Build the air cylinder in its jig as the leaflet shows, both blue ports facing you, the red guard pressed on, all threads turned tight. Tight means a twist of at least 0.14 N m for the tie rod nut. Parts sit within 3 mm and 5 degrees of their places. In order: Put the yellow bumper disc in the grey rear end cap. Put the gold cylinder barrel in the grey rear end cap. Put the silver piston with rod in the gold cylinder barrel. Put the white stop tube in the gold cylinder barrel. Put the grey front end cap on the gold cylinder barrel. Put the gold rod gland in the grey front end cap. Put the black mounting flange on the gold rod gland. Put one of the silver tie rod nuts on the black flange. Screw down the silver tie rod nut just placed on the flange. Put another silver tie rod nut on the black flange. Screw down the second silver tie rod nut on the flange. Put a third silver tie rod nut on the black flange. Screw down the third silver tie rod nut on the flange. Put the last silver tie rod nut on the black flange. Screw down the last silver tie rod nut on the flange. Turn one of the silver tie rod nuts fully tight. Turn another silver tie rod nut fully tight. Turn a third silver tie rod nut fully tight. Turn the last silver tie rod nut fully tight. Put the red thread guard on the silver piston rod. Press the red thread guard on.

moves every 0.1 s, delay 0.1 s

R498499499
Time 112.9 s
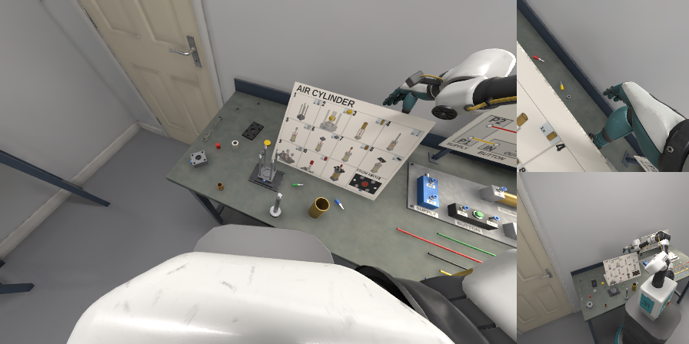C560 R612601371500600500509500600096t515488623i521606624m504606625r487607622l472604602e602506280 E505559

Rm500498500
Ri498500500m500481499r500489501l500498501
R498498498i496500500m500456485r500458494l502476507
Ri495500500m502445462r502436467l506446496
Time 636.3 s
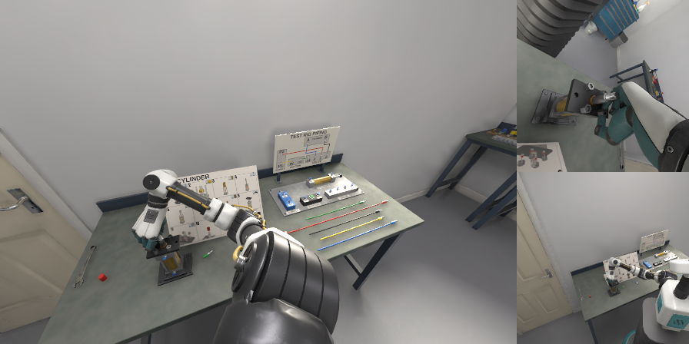C535 R410633343474597501494500400004t517533607i518559608m506544574r490540566l478539559e490607338 E426535

Rt503526484i505478483m501500497r500500497
Rt503521487i504481486l501500497
R501498499500504500500t504523485i504479484m500500497r500500497
R501498499500510500500t504524484i505478483m500500497r500500497l501501497
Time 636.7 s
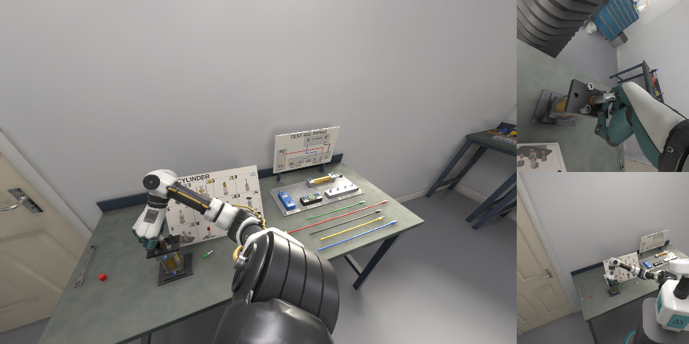C535 R410633343474597501494500400002t517534606i518558608m507544571r490540563l479539557e490607338 E426535

R501498498500514500500t504525482i506476480m500500497
R501498498500516500500t503526481m500500497r500500497l500500498
R501498498500515500500i506475479m500500497l500500498
R501498498500511500500m500500497r500501497l500500498
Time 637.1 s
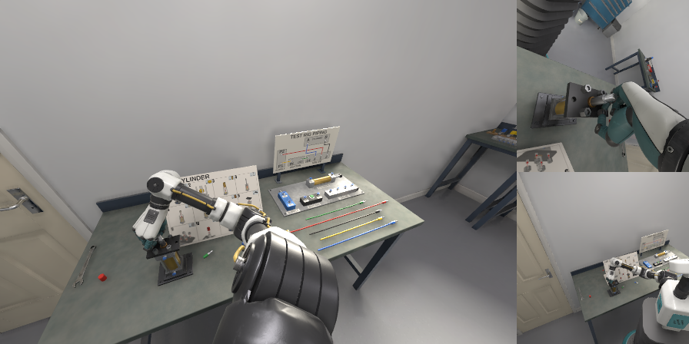C535 R410633344475597506475500403001t517535606i518559608m506544567r490540560l479540554e497607340 E426535

R500498498500507500500
R500498498501506500500m500501498l500501498
R500498498501506500500
R500498498500506501500m500501498r500501499
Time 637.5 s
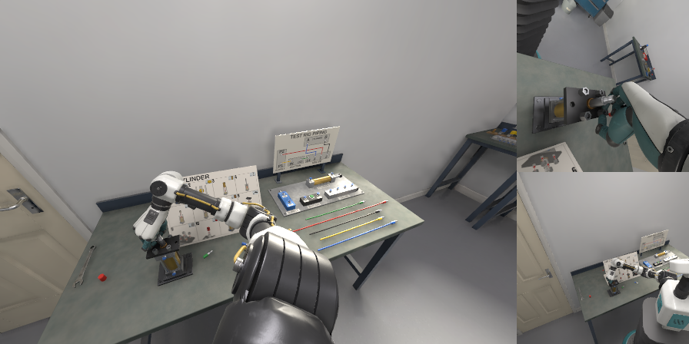C535 R410633344476597509465500406002t516535606i519559608m507544564r490541557l478540552e499606340 E426535

R500498498500508501500
R500498498500512500500
R500498498501516500500t506526480r500501499l500501500
R499498499501517500500
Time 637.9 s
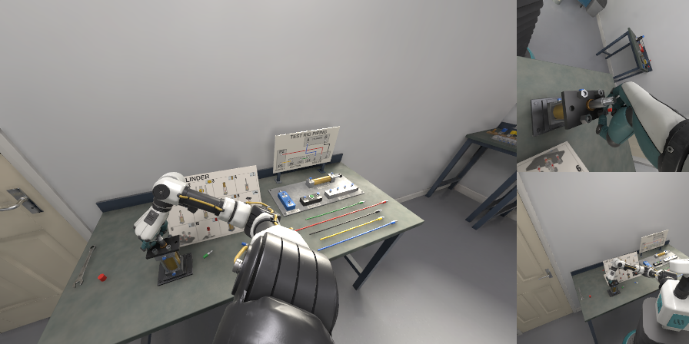C535 R410633344477597511454499411002t515535606i519559608m507545563r490542557l478541551e504606341 E426535

R499498498501515500500
R499498498500511500500
R500498498500508500500
R500499499501506500500
